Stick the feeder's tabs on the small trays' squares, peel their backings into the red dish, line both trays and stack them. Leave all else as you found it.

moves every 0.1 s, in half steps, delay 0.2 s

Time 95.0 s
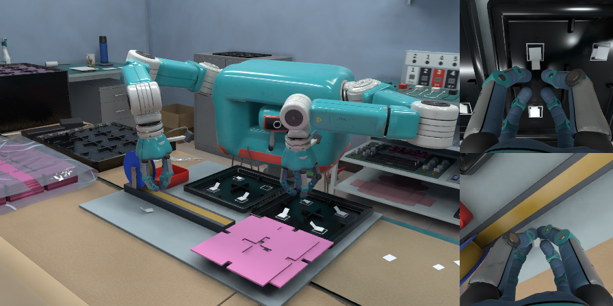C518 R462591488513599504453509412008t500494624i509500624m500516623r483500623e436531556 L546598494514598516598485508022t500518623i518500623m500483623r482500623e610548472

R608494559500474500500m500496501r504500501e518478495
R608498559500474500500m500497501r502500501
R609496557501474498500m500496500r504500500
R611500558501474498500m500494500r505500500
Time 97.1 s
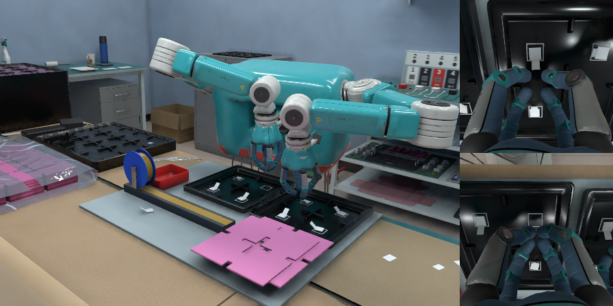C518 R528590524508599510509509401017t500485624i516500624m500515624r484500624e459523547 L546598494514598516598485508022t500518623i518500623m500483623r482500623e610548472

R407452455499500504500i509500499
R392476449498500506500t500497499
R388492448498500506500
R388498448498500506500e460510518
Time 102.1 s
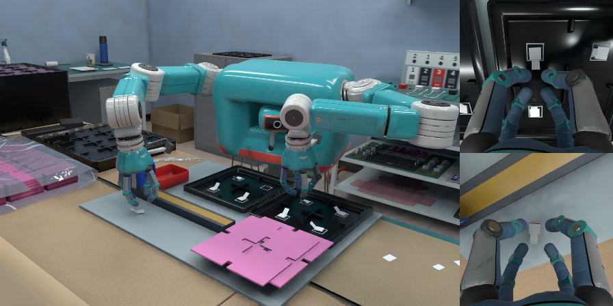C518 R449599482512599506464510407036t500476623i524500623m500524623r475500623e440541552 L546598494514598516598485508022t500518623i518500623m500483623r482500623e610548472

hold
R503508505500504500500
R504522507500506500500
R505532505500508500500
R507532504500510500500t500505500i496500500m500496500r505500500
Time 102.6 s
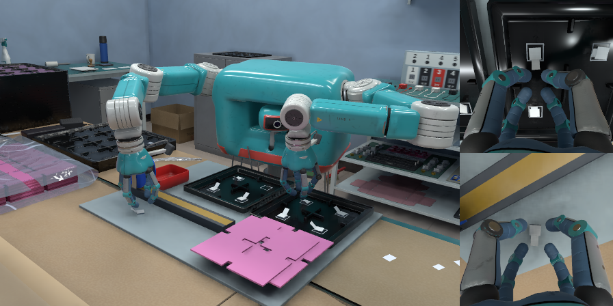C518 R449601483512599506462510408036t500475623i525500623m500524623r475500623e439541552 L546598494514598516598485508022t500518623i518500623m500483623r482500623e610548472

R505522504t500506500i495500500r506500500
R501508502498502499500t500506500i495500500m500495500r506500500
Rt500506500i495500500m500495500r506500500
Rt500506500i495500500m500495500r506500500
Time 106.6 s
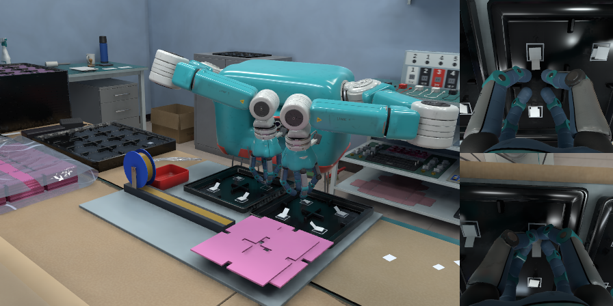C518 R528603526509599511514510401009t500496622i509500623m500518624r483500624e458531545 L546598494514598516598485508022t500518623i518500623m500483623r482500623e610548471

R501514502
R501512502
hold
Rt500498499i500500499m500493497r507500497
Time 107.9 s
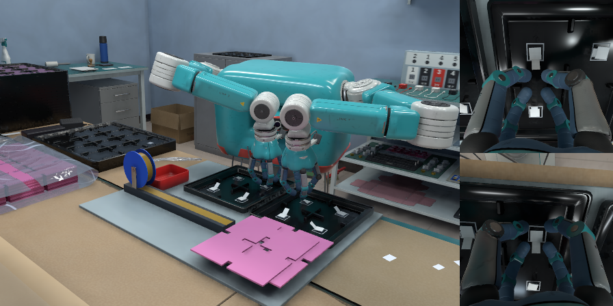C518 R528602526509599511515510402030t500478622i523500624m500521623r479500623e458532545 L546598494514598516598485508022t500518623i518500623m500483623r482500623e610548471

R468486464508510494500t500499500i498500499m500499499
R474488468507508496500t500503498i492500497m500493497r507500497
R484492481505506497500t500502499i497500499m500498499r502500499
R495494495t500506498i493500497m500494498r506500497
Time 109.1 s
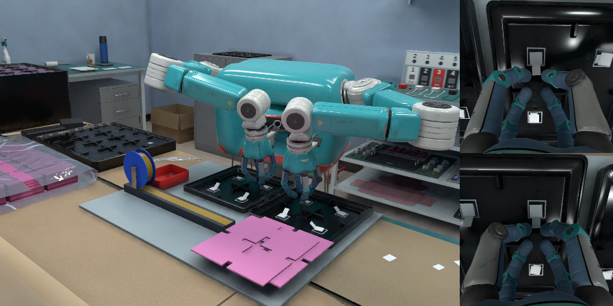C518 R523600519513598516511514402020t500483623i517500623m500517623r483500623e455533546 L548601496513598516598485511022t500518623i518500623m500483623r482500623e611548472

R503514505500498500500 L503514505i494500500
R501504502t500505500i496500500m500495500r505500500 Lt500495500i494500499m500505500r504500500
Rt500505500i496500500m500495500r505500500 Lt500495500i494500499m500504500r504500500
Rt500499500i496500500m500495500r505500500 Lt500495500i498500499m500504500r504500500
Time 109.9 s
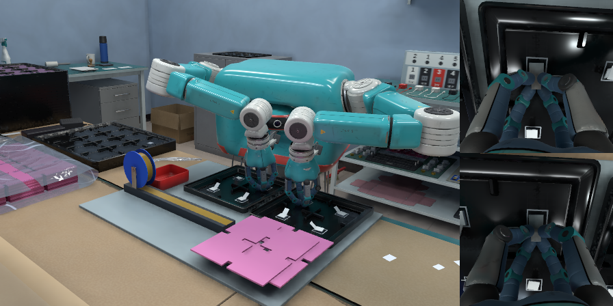C518 R525606520513598516514515402008t500487623i512500623m500508624r492500624e456537545 L549606497512598516598486513008t500512624i512500623m500490623r489500623e613552472

R504490507t500508496i488500494m500490493r511500493 L505488505i501500501m500500499r506500500
R508478510t500511495i484500492m500486490r514500490 L508476510t500497499i498500499m500504498r504500498
R510464515t500506497i490500495m500489493r511500493 L510466515t500492497i491500496m500511494r510500494
R506456514i492500496 L506458516t500489494i485500491m500517490r515500489
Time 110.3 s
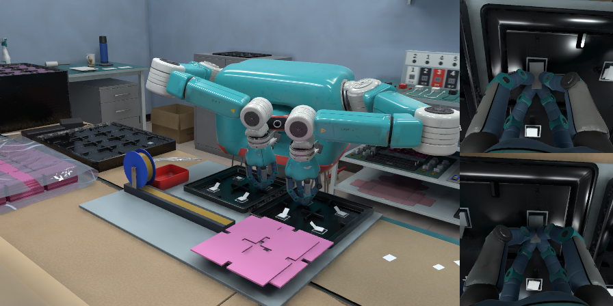C518 R525605521513598516513515402003t500490621i509500621m500507623r494500623e456536545 L549604498512598516598486514008t500513623i513500623m500492624r493500624e613551472

R499452512 L498452514t500501501i499500501m500503500r501500500
R496464507e496474507 L495464509t500500499i499500500m500506497r506500497
Lt500496498i493500496m500512493r512500493
Lt500491495i487500492m500517489r518500489
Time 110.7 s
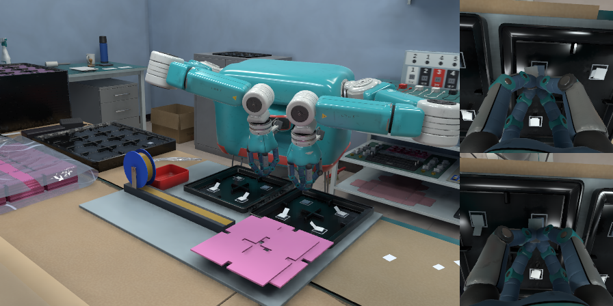C518 R526596524513598516513514402002t500491621i508500621m500506623r494500623e455531546 L550596501512598516598486514002t500509622i509500622m500493624r494500623e613547472

Lm500517489r517500489
R499498502
R484498504498500501500
R461496508497500503500
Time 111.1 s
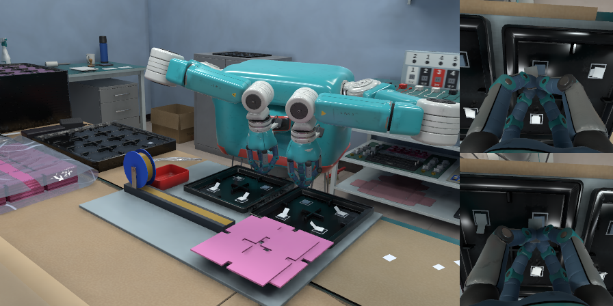C518 R525595524512598516514515402002t500491621i508500621m500506623r494500623e455529547 L550595501512598516598486513000t500506620i508500621m500493623r495500623e613546472

R428494513495502505500
R400492518493502504500
R387490519492500506500
R385492520494500507500e418484562
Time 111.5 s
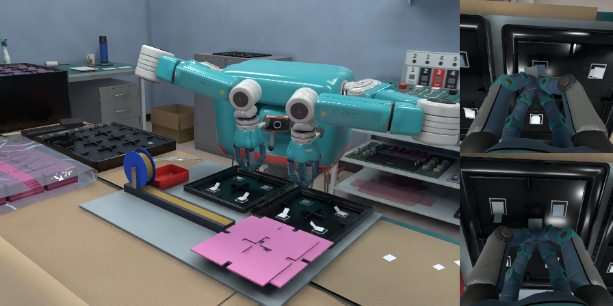C518 R514595525510599513512512401002t500491621i508500621m500506623r494500623e448528550 L550595501512598516598486513000t500506620i508500621m500493623r495500623e613546472

R385492520493500509500
R382490521492502508500
R383492519492502506500
R385492520492500506500
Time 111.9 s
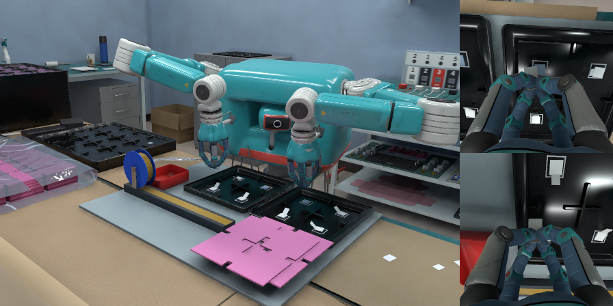C518 R488593529505600507512506401002t500491621i508500621m500506623r494500623e429525564 L550595501512598516598486513000t500506620i508500621m500493623r495500623e613546472

R397492519494500507500
R413494515494502507500e465496565 L499496502
R448512508e482500536 L483496508501504502500
R481532503 L460496516502510507500
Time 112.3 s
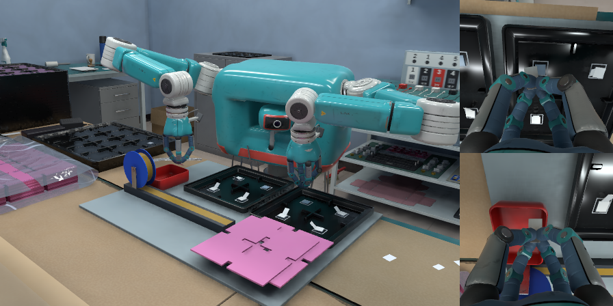C518 R463592533501600501511501401002t500491621i508500621m500506623r494500623e415525582 L550595501512598516598486513000t500506620i508500621m500493623r495500623e613546472

R498540501 L431494524501518511500
R502534501t500502499i493500496m500491495r509500494 L405492536502524515500
R501516502t500501500i497500499m500496498r504500498 L391492542503526518500
Rt500499500i501500500m500501500r499500500 L386494543503528519500e400506510
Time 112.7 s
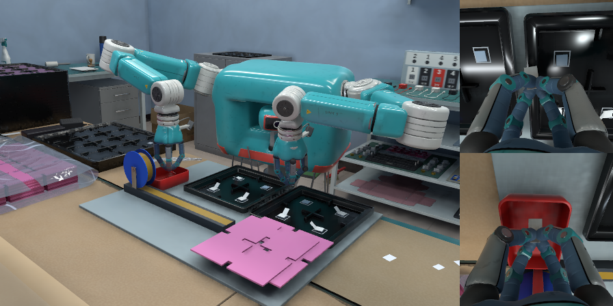C518 R459599533500600500510500401002t500491621i508500621m500506623r494500623e412527586 L538594505508598517600491503000t500506620i508500621m500493623r495500623e604548471

R502492501t500498500i502500500m500502500r498500500 L386494543503528519500
R502488501t500497500i503500500m500503500r497500500 L386492543500528521500
R502480501t500496500i504500500m500504500r497500500 L386492543499528520500
R499470502t500494501i506500501m500508500r491500500 L388492544499526520500
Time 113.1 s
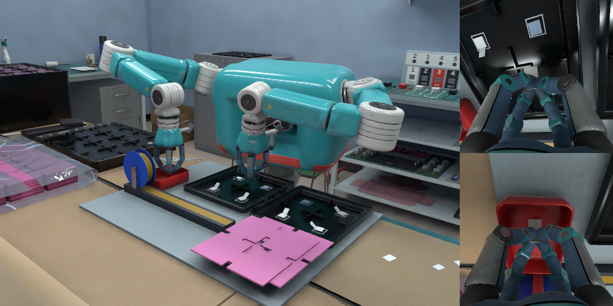C518 R459600533500600500510500401005t500490621i509500621m500508623r491500623e412528585 L512594514498598518598505482000t500506620i508500621m500493623r495500623e581550473

R474472518t500496501i506500501m500508500r492500500 L388492544499526520500
R444478536t500497501 L388494544499528520500
R419482554t500498501i503500501 L386492543497528520500
R403480565 L386492543497528520500
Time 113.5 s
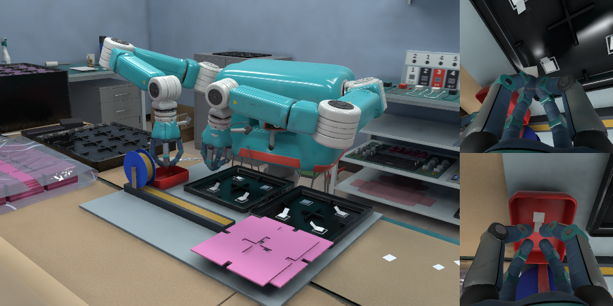C518 R455595536500600500510500401018t500484622i515500622m500515623r485500623e411526589 L487592523488597519591519462000t500506620i508500621m500493623r495500623e561551481

R413480559 L400492539497524518500
R438486545 L416494533496520515500
R466492524i501500500 L449512519497512512500e468498533
Re501494513 L481534507
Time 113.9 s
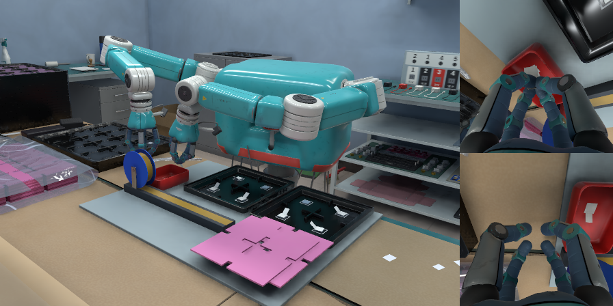C518 R436591548501600500510500400021t500483623i517500623m500517623r482500623e405525610 L464591532479596520578529445000t500506620i508500621m500493623r495500623e543551494

R500496500 L500540500
L502532501t500495497i490500494m500515491r514500491
L501518502t500498499i496500498m500506497r506500497
L502502501t500501500i501500500m500499500r499500500
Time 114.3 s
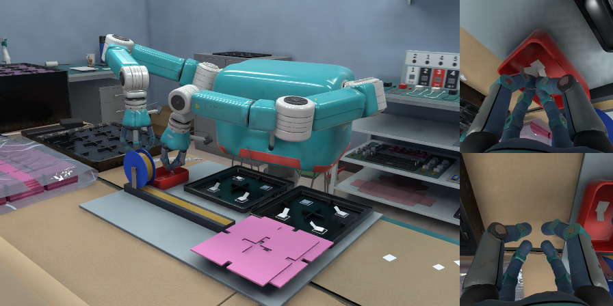C518 R433591550500600500510500401021t500483623i518500623m500518623r482500623e405525615 L459598533476595520575531442000t500506620i508500621m500493623r495500623e539552498

L502492501t500502500i502500500m500498500r498500500
L502488501t500507501i507500501m500491500r490500500
L502480501t500508501i507500501m500491499r489500499
R504496501 L502470501t500508502r491500500
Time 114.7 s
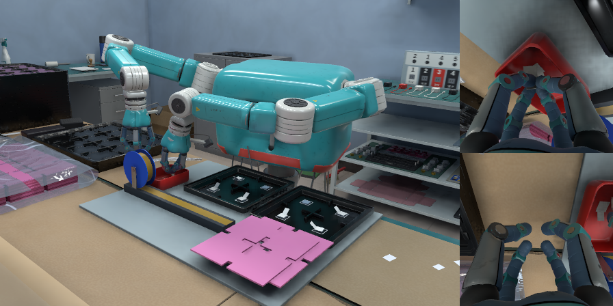C518 R433591550500600500510500401021t500483623i518500623m500518623r482500623e405525615 L459599533476595520575531442004t500508621i510500621m500491624r493500623e540554498

R529500493 L525476490496506499500i504500501r494500500
R562502486503500497500 L558490477491514495500t500503501
R594504476505500495500 L589498462488518492500i502500501
R613508473508500494500e518498403 L609500458486522492500
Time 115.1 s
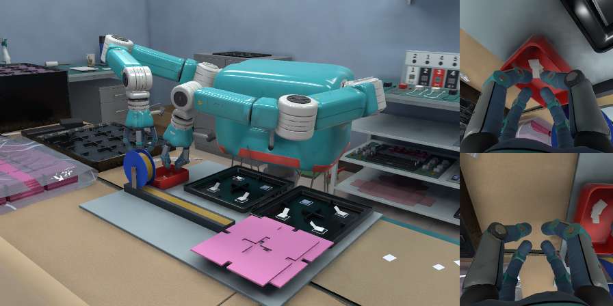C518 R437592549501600500510500400021t500483623i518500623m500518623r482500623e405525614 L463595532478596518573529439020t500516623i516500622m500483623r483500623e541551497

R624510472508502492500e530498392 L616500455486526492500
R624508472508502492500e538502392 L617498453486528490500
R624508472508500494500e546506392 L617500453487526488500
R624510472506500493500e561508392 L619498454487526488500
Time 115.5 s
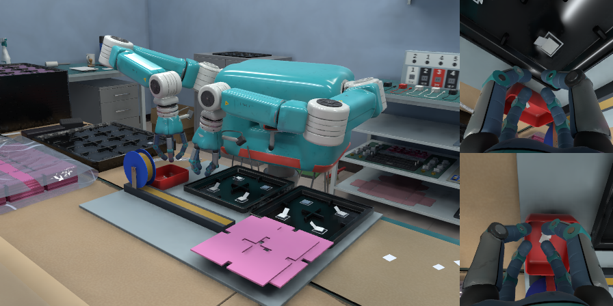C518 R462594543505600507509506401021t500483623i518500623m500518623r482500623e409524594 L487596522486598511563518424022t500517623i517500623m500482623r482500623e556551484

R624510472507502491500e567512400 L619500454487526486500
R620508473508502492500e571514410 L617498453487526486500
R600506478506500493500 L617498453489526487500
R573504483504500495500 L617500453489526487500
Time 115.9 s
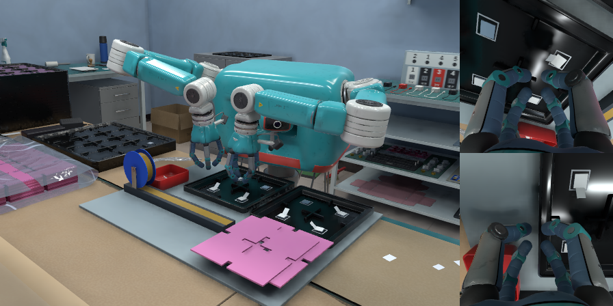C518 R489596537511599513509512401021t500483623i518500623m500518623r482500623e422526570 L513596511496600503547504412022t500517623i518500623m500482623r482500623e575549475

R539500492 L615500453490526485500e605480490
R515498500 L617498453492526485500
L617498453492526485500
R499498502 L612500456492526485500
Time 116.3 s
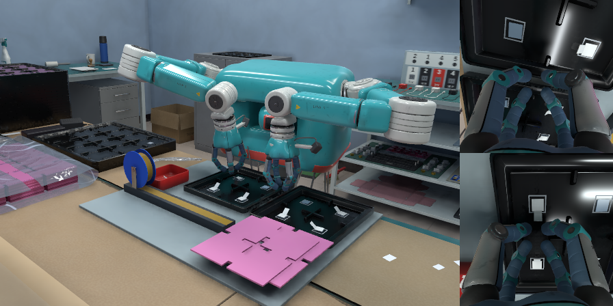C518 R503597534513598516509515401021t500483623i518500623m500518623r482500623e433528559 L539597500506600495529493404022t500517623i518500623m500482623r482500623e597545471

L591498463494522486500
L568498473495516488500
L537498485
L514498495
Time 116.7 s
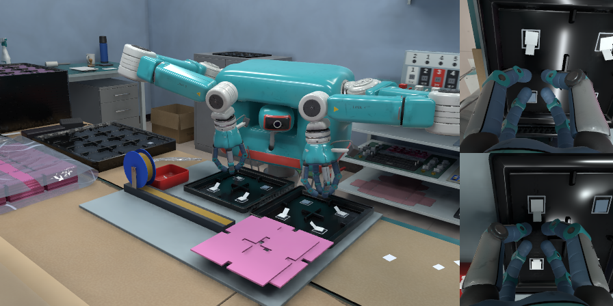C518 R503597534514598515509514401021t500483623i518500623m500518623r482500623e433528559 L561597491515598488511486402022t500517623i518500623m500482623r482500623e620542474

hold
hold
hold
R509510507 L508508500500506500500
R513522512502498501500 L518522497500510500500
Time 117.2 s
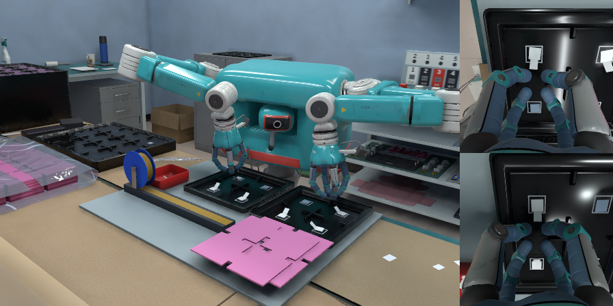C518 R503597534514598515509514401021t500483623i518500623m500518623r482500623e433528559 L564597490516598487508485401022t500517623i518500623m500482623r482500623e625541476

R515532514502496501500 L518532495500512500500
R511534511500496500500t500504500i496500500m500496500r504500500 L514534495500514500500t500496500i496500500m500504500r503500500
R506524508i495500500m500495500r505500500 L507524498i495500500r504500500
R503512503t500505500r505500500 L504512499t500496500i495500500m500505500
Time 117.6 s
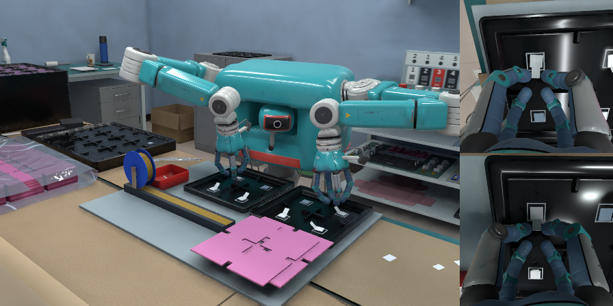C518 R505602536513598517511515402021t500483623i518500623m500518623r482500623e435531557 L567602489515598486502486401022t500517623i518500623m500482623r482500623e628543476

Rt500505500i495500500m500495500r505500500 L502504501t500496500i495500500m500505500r504500500
R501500502t500504500i495500500m500495500r505500500 Lt500496500i495500500m500505500r504500500
Rt500499500i495500500r505500500 Lt500496500i494500500m500505500r504500500
Ri500500499m500495500r505500500 Lt500501500i499500499m500505500r505500500
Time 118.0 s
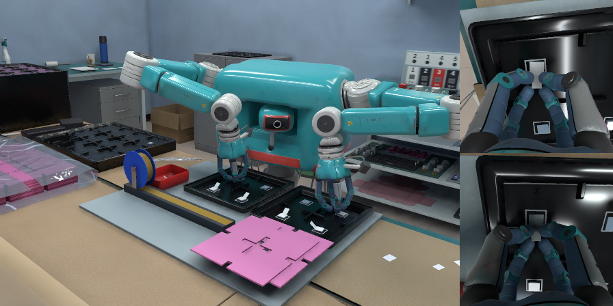C518 R506606536513598516512515402012t500487623i513500623m500513623r488500623e435533556 L568606488515598486499486401013t500513623i513500623m500487623r486500623e629545477

Rm500495500r505500500 Li500500499m500506500r505500500
Rm500494500r500500499 Lm500500499r505500500
R501494502t500501500i499500500m500497499r502500499 L502492499r506500500
R505488505t500506498i492500497m500493496r508500496 L505484495r506500499
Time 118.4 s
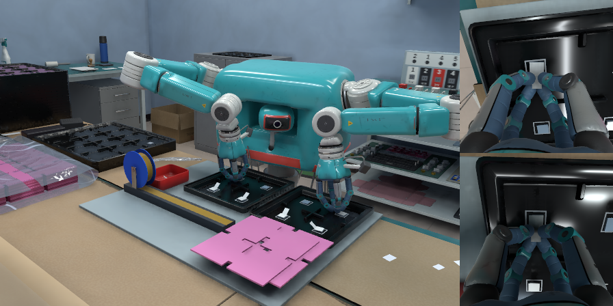C518 R506606536513598516512515402008t500487623i512500623m500508624r492500624e435533556 L568606488515598486499486401008t500512623i512500624m500491624r490500623e629545477

R509474511t500510495i486500493m500487491r515500492 L508472492t500495498i493500497m500509497r507500496
R510464515t500511494i483500491m500484489r518500489 L511464491t500491496i487500493m500516493r511500492
R505454514i487500492 L507456491t500489494i483500490m500520489r515500489
R498452508i489500493 L499454498t500493496i489500494m500516491r512500492
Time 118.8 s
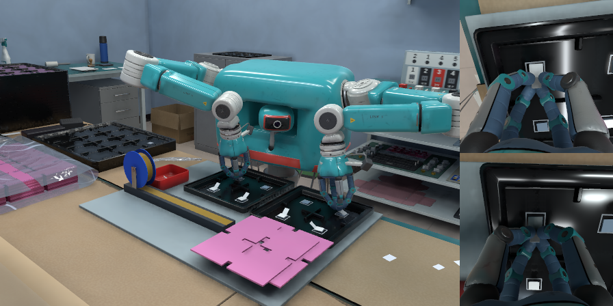C518 R507603538513598517512515402002t500490622i509500622m500506623r493500623e436532556 L569603487515598486499486401008t500512623i511500623m500491623r495500624e631543478

R497470503t500507496 L498470501
R499490502t500497501i504500502m500501500r502500499 L500488500i490500494
R500496500t500501500i498500499m500494497r508500496
Rt500505497i492500495m500488493r514500491
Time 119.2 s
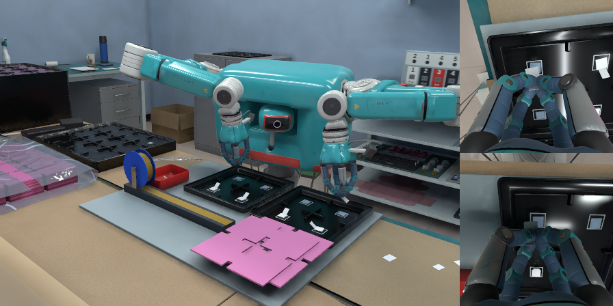C518 R507595539513598516512515402000t500492621i505500620m500504622r493500623e435527558 L569595486515598485499485401002t500508621i507500621m500493623r495500622e632538479

Rt500509495i488500493m500484490r518500489
Rt500506497i491500495m500487492r515500491
R490498499498492499500t500504498i493500497m500490494r512500493e496494505
R470496496494480498500m500490494
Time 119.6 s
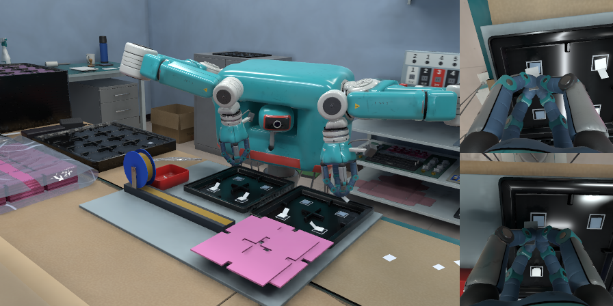C518 R507595539513598517512515402000t500492621i506500620m500505622r493500623e435527558 L569595486515598485499485401002t500508621i507500621m500493623r495500622e632538479

R443494490490460499500i493500496r513500493
R415492485486440498500t500505497r513500492
R397490482484428500500i492500495m500488493r514500492
R389490480483424502500
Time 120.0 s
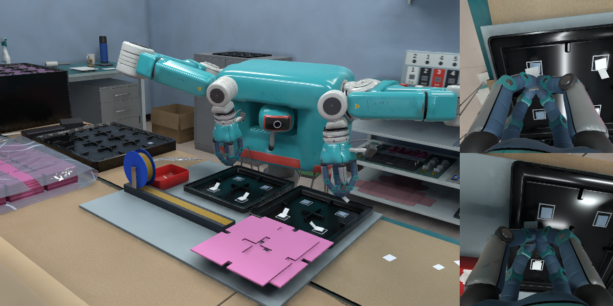C518 R500595538511598514528511405000t500492621i506500621m500505622r493500623e430527562 L569595486515598486499486401002t500508621i507500621m500493623r495500622e632538479

R389490480483422502500 L490496508
R389490480484420504500t500506497i490500494r514500491e456504562 L471496515501500502500
R397492482488426507500t500507496i489500493m500485490r516500490e466498555 L443496526505500505500e444504476
R413492484490436506500i488500493m500484490r517500489 L417496539508500510500
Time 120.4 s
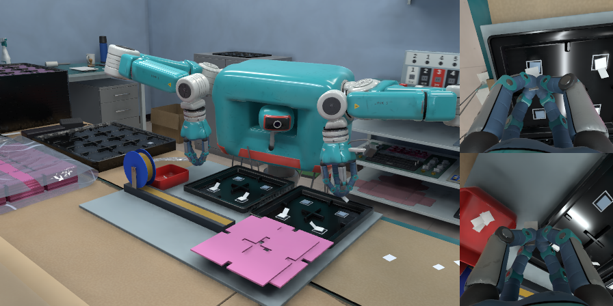C518 R476593533506600506574500433001t500492621i506500621m500506623r493500623e417530575 L568595487515598486499486401002t500508621i507500621m500493623r495500622e631539478

R439506489495454505500 L400496547509498511500
R472528496497478503500 L393494549509498511500
R498538501 L393494549509498513500
R504534501 L393494549511500513500
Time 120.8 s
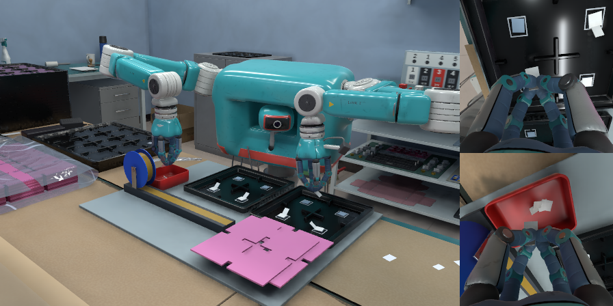C518 R457593529500600500597500474000t500492621i506500621m500506623r494500623e411531585 L551594494509599491500491400002t500508621i507500621m500493623r495500622e614541473

R502522501t500504498i494500496m500492495r509500495 L393494549511500513500
R501506502t500500501i499500500m500499500r501500500 L393496549509498511500
R501494502t500498500i501500500m500501500r499500500 L393494549509498511500
R501488502t500497500i503500500m500502500r497500500 L392494551509498513500e408506524
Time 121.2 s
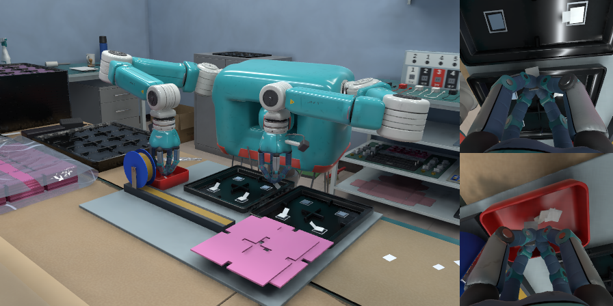C518 R456600529500600500597500476000t500492621i506500621m500506623r494500623e411535584 L527594505500600499501499400002t500508621i507500621m500493623r495500622e591545471

R502482501t500497499i504500499m500503499r497500499 L395494550509500513500e413504530
R502474501t500493500i506500500m500509499r491500499 L395496550511500511500i488499493m500516490r512500492e416508535
R488472513t500494501i507500502 L393496549511498511500
R466476532i506500502 L393494549509498513500m500517490
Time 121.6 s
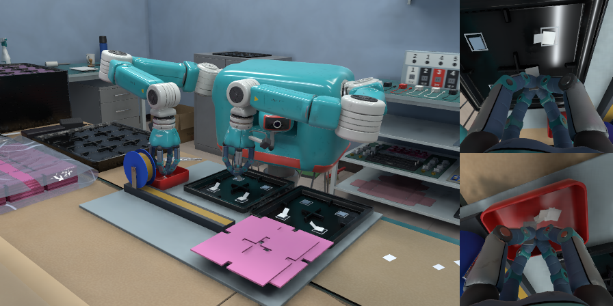C518 R456599529500600500597500476006t500489621i509500621m500509623r490500623e411534584 L503593516492600506502506400002t500508621i507500621m500493623r495500622e570546477

R444480553i505500502m500504501 L395492550509498513500t500494497i487499492r514500491
R427480569t500499501e473482598 L395494550511498513500i487499492
R430480566 L400496545509500511500i487499492m500518489
R446484552 L414496541508500510500
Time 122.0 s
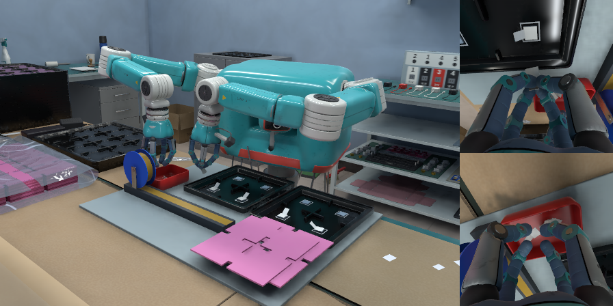C518 R449594535500600500597500476020t500483622i516500623m500516622r483500623e407532594 L479592526484598514502514401001t500508621i507500621m500493623r495500622e552548487

R469490531 L443508528506498508500
R488494513 L474528511
L495538503499500502500
L502536501
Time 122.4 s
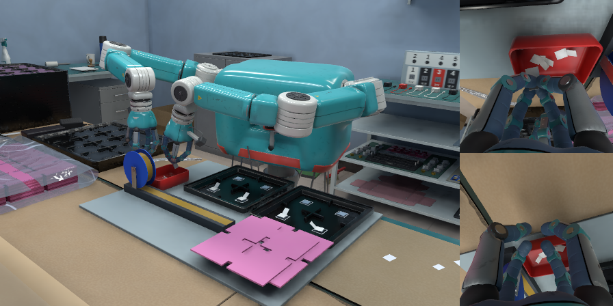C518 R437591546500600499597500476021t500482623i517500623m500517623r482500623e404529610 L460593535477595520502521402001t500508621i507500621m500493623r495500622e540550498

L504522501t500497498i493500496m500509495r507500496
L502506501t500500499i499500500m500501500r501500500
L500494500t500502500i502500500m500499500r499500500
L500490500t500503500i503500500m500498500r497500500
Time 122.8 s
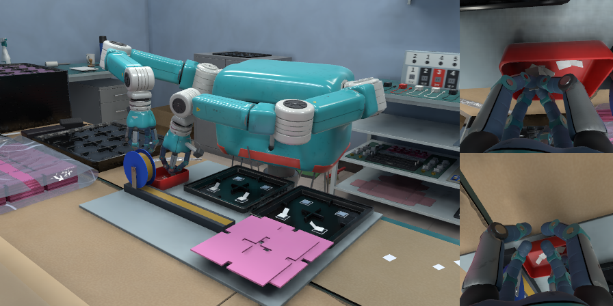C518 R437591546500600500597500476021t500482623i517500623m500517623r482500623e404529611 L460600535476595520501520402002t500508621i507500621m500493623r495500622e540555499

L501482502t500504500i504500499m500497499r496500499
L502472501t500506501i507500500m500492499r491500500
R513498497500490500500 L515474490499500498500i507500501r491500500
R536502489498468501500 L539486471495500495500t500504501r492500501e527486470
